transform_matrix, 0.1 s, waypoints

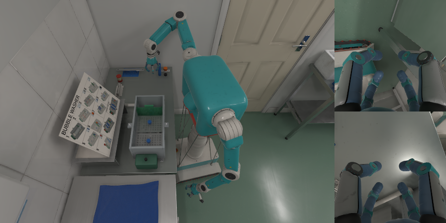R 290 -434 979, 0 2 -100, 4 100 2, 43, tips 0 -28 123, 28 0 123, 0 28 123, -28 0 123. L 176 371 414, 45 -15 -88, 57 80 16, 40, tips 0 27 123, 26 0 123, 0 -26 123, -26 0 123. Base. Camera 394 634 1883, -12 -58 -81, -98 21 -1
right matrix: -0.999 0.042 0.001 0.290 0.042 0.999 0.022 -0.434 0.000 0.022 -1.000 0.979; gripper: 0.043; thumb: 0.000 -0.028 0.123; index: 0.028 0.000 0.123; middle: 0.000 0.028 0.123; ring: -0.028 0.000 0.123
left matrix: -0.683 0.572 0.455 0.176 0.576 0.805 -0.146 0.371 -0.449 0.162 -0.879 0.414; gripper: 0.040; thumb: 0.000 0.027 0.123; index: 0.026 0.000 0.123; middle: 0.000 -0.026 0.123; ring: -0.026 0.000 0.123
base: 0.000 0.000 0.000

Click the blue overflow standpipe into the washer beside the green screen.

right matrix: -0.981 0.193 0.004 0.247 0.193 0.981 0.020 -0.509 0.000 0.020 -1.000 0.970; gripper: 0.042; index: 0.029 0.000 0.123
left matrix: -0.680 0.575 0.455 0.175 0.575 0.803 -0.155 0.372 -0.455 0.156 -0.877 0.413; gripper: 0.039; index: 0.027 0.000 0.123; middle: 0.000 -0.027 0.123; ring: -0.027 0.000 0.123
base: -0.001 0.000 -0.001
